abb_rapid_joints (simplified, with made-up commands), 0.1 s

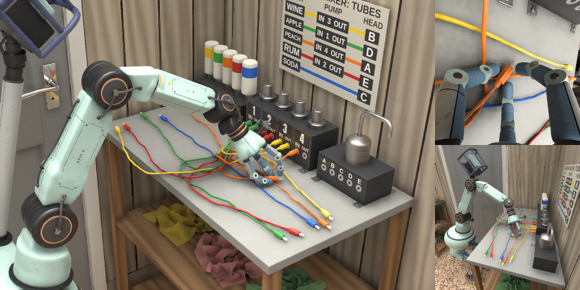R joints 5 9 95 -43 40 135, 595 -158 24, 42 -48 -77, -42 -85 31, 27, tips 0 -21 146, 19 11 147, -18 11 147. Torso joints 20. Base. Camera -453 -1343 975, 51 71 -48, 82 -58 1
MoveAbsJ [4.7,9.4,95.2,-43.1,39.5,134.6], v10, fine, tool0;
g_MoveTo 26.7;
Set_thumb [0.0,-21.4,146.4];
Set_index [18.6,10.6,146.6];
Set_middle [-18.2,10.8,146.5];
Set_torso [20.0];
Set_base [0.0,0.0,0.0];

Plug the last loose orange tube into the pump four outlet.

MoveAbsJ [4.7,9.6,95.4,-43.3,39.4,134.9], v20, fine, tool0;
g_MoveTo 14.4;
Set_thumb [0.0,-13.5,146.4];
Set_index [14.6,8.7,146.6];
Set_middle [-14.2,7.9,146.5];
